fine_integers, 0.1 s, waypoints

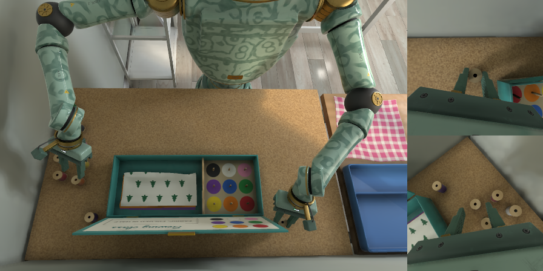R 526 -538 84, 48 -23 -85, -42 -91 1, 48. L 681 125 37, 45 -13 -88, -27 -96 1, 29. Base. Camera 706 -149 842, -37 3 -93, 1 100 3
52592,-53804,8355,28360,-6122,8088,4809,68131,12534,3718,29524,-3988,7413,2926,0,0,0

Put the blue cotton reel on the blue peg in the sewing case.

52613,-53782,8357,28360,-6122,8089,4809,67787,12534,6727,29549,-3983,7385,2335,-45,-6,7
